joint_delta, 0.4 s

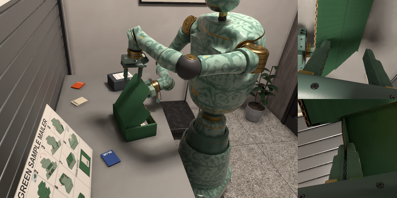R joints 29 28 -69 117 -19 -90 108, 486 -98 124, 98 -2 -20, 3 100 3, 2. L joints 98 7 -82 81 125 -118 22, 507 -17 257, 8 -1 -100, 100 -1 8, 55. Torso joints 320. Base. Camera 826 941 790, -33 -78 -53, -93 37 5

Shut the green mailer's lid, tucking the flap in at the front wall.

R500501503501509503500498 L460481487472516511487501 B500500500
